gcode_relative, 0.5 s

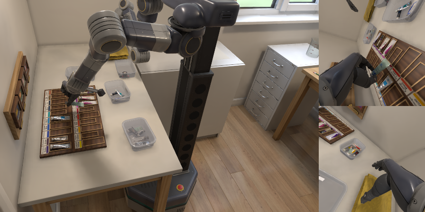R 252 -462 152, 0 1 -100, 100 0 0, 96, tips 15 -12 123, 21 106 124, 4 106 125, -13 107 122, -28 104 102. L 505 13 93, 42 -10 -90, 16 99 -4, 6, tips 14 -31 124, 16 -61 125, 6 -43 68, -10 -41 60, -21 -40 55. Base. Camera 451 947 804, -30 -72 -63, -95 31 9

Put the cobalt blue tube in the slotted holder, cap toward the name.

T1 G91 G1 X0.2 Y1.4 Z0.6
T2 G91 G1 X65.4 Y56.2 Z-33.1 A1.9 B-0.8 C0.9 S0.0
